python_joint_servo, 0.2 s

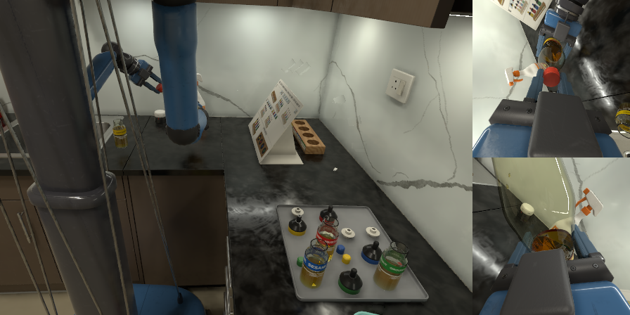R joints 2 -1 83 91 -27 -143, 621 -132 162, 90 42 -12, 36 -56 74, 77. L joints -18 9 113 27 -81 -114, 542 -38 270, 42 -61 -67, -49 47 -74, 32. Torso joints 830. Base. Camera -675 -368 616, 88 -1 -48, 1 -100 5
right.servo_j([0.031, -0.018, 1.447, 1.582, -0.466, -2.491])
right.gripper.move(0.077)
left.servo_j([-0.310, 0.165, 1.965, 0.477, -1.422, -1.984])
left.gripper.move(0.032)
torso.move(0.830)
base.move(0.000, 0.000, 0.000)

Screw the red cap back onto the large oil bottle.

right.servo_j([0.036, -0.016, 1.457, 1.520, -0.486, -2.434])
right.gripper.move(0.073)
left.servo_j([-0.312, 0.165, 1.964, 0.475, -1.423, -2.007])
left.gripper.move(0.026)
